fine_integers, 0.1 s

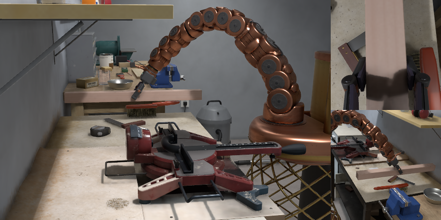R 623 -414 131, 57 0 -82, -1 -100 0, 51. Camera 727 1402 500, -14 -96 -24, -99 14 0
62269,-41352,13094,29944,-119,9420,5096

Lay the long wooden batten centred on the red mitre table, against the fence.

61734,-40886,13780,29995,141,9436,4173
